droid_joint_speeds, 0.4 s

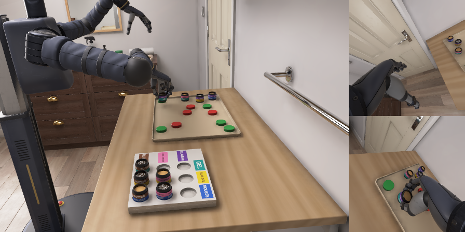R joints 74 35 -88 117 -141 78 -105, 504 -61 58, 0 0 -100, 98 18 0, 31, tips 15 26 124, 24 71 125, 6 72 125, -10 40 60, -21 41 55. L joints 91 61 -56 117 75 -98 50, 496 269 320, 0 0 -100, -100 0 0, 96, tips 15 12 123, 21 -106 124, 4 -106 125, -13 -107 122, -28 -104 102. Torso joints 681. Base. Camera 183 -1261 467, 28 88 -38, 95 -32 -6

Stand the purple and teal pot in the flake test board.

[0.06, 0.46, 0.12, 0.34, 0.10, 0.26, 0.25, 0.83, -0.004, -0.038, 0.018, 0.003, 0.022, 0.008, 0.001, 0.021, 0.009, 0.000, 0.001, -0.004, -0.001, 0.000, -0.006, 0.00, 0.00, 0.00, 0.00, 0.00, 0.00, 0.00, 0.00, 0.000, 0.000, 0.000, 0.000, 0.000, 0.000, 0.000, 0.000, 0.000, 0.000, 0.000, 0.000, 0.000, 0.000, 0.000, 0.000, 0.000, 0.000, 0.000]
